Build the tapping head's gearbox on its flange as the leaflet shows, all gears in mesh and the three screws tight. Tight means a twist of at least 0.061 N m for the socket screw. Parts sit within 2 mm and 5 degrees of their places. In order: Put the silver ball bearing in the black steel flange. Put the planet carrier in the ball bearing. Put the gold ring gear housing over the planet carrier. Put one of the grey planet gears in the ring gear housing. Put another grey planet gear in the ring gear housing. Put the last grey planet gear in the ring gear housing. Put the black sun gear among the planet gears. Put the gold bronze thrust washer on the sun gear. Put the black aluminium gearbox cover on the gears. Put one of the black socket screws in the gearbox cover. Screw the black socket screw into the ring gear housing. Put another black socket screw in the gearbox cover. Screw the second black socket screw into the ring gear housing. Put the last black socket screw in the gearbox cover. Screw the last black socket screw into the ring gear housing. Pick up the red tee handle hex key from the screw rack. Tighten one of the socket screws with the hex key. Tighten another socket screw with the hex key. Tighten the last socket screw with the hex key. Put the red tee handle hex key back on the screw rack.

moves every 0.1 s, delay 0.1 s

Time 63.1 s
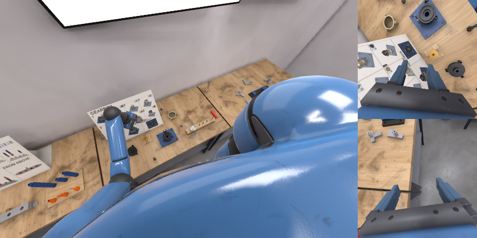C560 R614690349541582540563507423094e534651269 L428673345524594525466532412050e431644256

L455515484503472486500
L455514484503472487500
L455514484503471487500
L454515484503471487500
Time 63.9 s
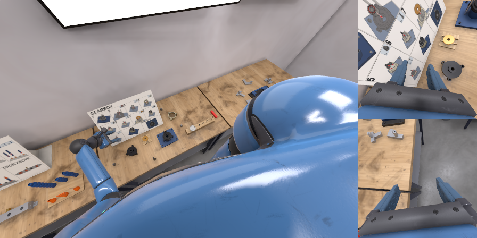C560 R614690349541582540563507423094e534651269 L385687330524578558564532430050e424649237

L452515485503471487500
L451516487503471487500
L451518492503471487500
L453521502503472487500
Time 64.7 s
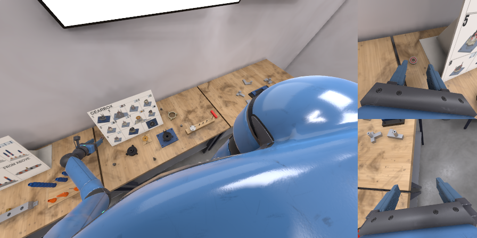C560 R614690349541582540563507422094e534651269 L346705332499568574600501500050e410644241

L495510525
L500505516500500500500
L500502509500500500500
hold
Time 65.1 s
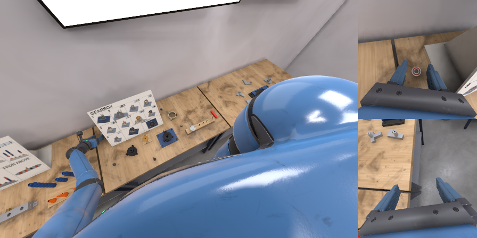C560 R614690349541582540563507422094e534651268 L344709340497568574600500504050e402638250

L501500502
hold
hold
hold
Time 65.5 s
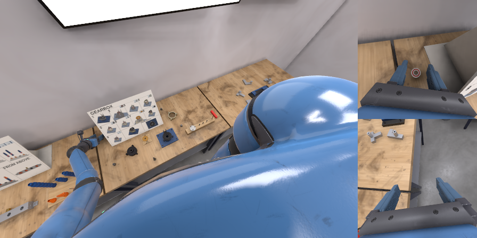C560 R614690349541582540563507422094e534651269 L344709342497568573600500504050e402638251

hold
hold
L500500500
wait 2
L500505500
L500510500
L500511499
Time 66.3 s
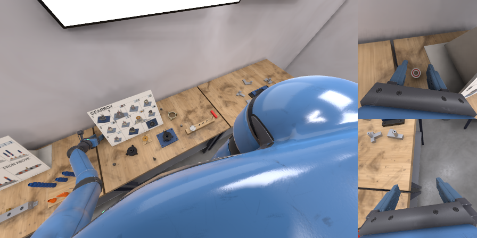C560 R614690349541582540563507422094e534651269 L344710342497568574600500504050e401637252

L500509499
L500506499
hold
hold
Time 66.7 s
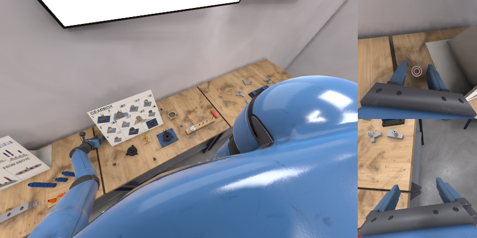C560 R614690349541582540563507422094e534651269 L344714342497568574600500504050e399635254

L501499500499500500460
L501500500499500500460
L500500500500500500460
hold
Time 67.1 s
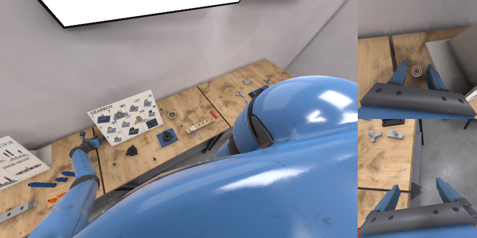C560 R614690349541582540563507422094e534651269 L344714342497568573600500504050e399636254

L500499500500500500460
hold
L500500500
hold
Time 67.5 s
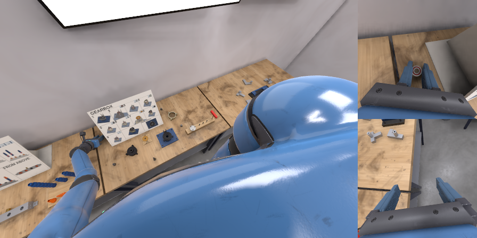C560 R614690349541582540563507422094e534651269 L344714342497568573600500504026e399636254

hold
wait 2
L500492499
L500483497
L501476486
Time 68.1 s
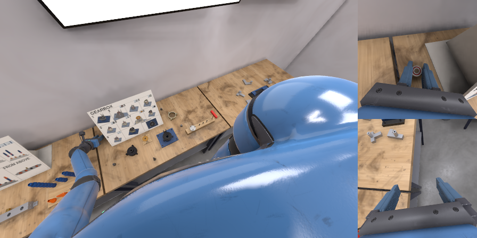C560 R614690349541582540563507422094e535651269 L344712342497568573600500504026e400636253

L503472472
L508473462501501500500
L515476460501502500500
L531482470500504500500
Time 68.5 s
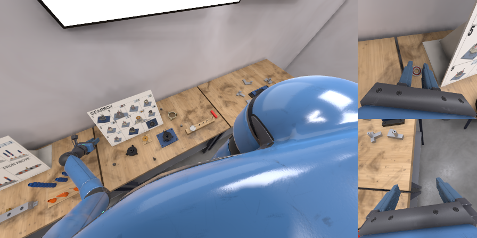C560 R614690349541582540563507422094e534651269 L345702331497568573600500504026e410644242

L546488484500506500500
L554493496500508500500
L556496502500508500500
L556498506501508499500
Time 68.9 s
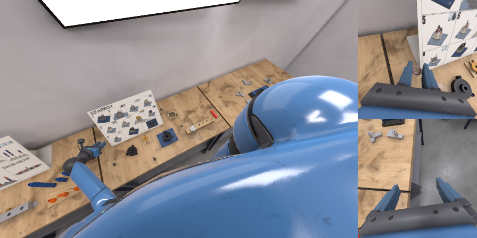C560 R614690349541582540563507422094e534651269 L366695322503569573600501495026e425650231

L555499507501508499500
L555500508500508500500
L555500510500508500500
L554500511500508499500
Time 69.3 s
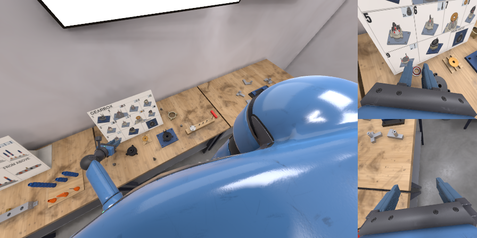C560 R614690349541582540563507422094e534651269 L390695325511569572599501483026e435651224

L554500511501508499500
L554501510501508500500
L555501510500508500500
L555500510500508499500
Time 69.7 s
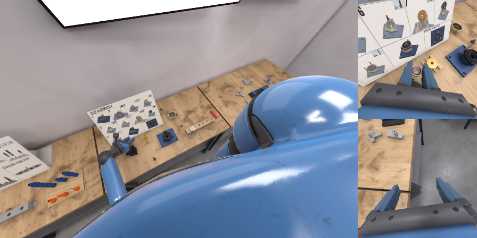C560 R614690349541582540563507422094e534651269 L414696329520568570596501472026e440651218

L554500510500508499500
L554501511500507500500
L554500511500507500500
L554500510500508499500
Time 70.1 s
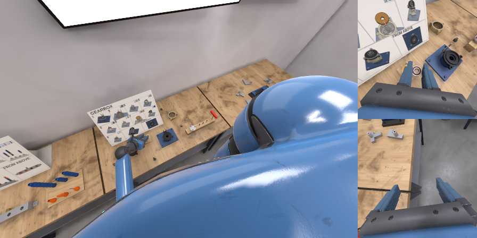C560 R614690349541582540563507422094e534651269 L438696333527569567592501462026e439651216

L554501510500508499500
L553501510500508500500
L551500511501507500500
L541502508500506499500
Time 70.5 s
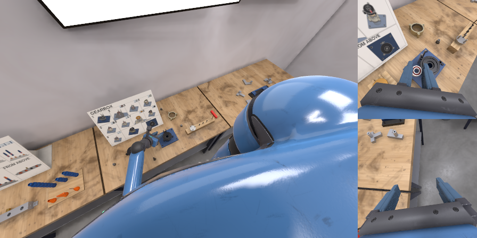C560 R614690349541582540563507422094e534651269 L462696337535569564587501451026e438651219

L529503506500505499500
L517504503
L508503502
L503502501
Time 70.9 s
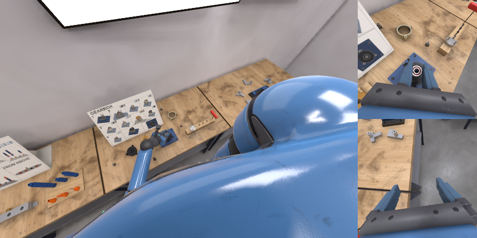C560 R614690349541582540563507422094e534651269 L473698339539569562585500447026e438651224

L501501500
hold
hold
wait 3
L499503499
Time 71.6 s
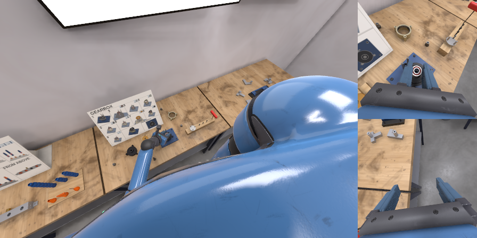C560 R614690349541582540563507422094e534651269 L474698339539568562585500447026e439651224

L499507498500501500500
L499509498
L500509499
L500508500
